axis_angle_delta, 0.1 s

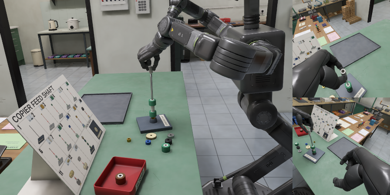R 376 -194 337, -17 39 -91, 92 40 0, 26, tips 15 18 124, 15 75 125, 6 44 74, -10 40 66, -21 39 59. L 452 132 265, -5 -42 -91, -99 13 0, 3, tips 15 -34 124, 16 -59 125, 6 -45 63, -10 -43 56, -22 -41 51. Base. Camera 364 1199 540, 10 -93 -35, -99 -8 -6

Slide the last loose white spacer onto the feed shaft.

right position: 0.0 0.0 0.0; rotation: -0.90 0.43 0.01 0.1; gripper: 2.6; thumb: 0.0 0.0 0.0; index: 0.0 0.0 0.0; middle: 0.0 0.0 0.0; ring: 0.0 0.0 0.0; little: 0.0 0.0 0.0
left position: 0.0 0.0 -0.7; rotation: 0.02 -0.90 0.44 0.1; gripper: 0.0; thumb: 0.2 -1.1 -0.4; index: 0.2 1.1 -0.4; middle: 0.0 0.0 0.0; ring: 0.0 0.0 0.0; little: 0.0 0.0 0.0
base: 0.0 0.0 0.0
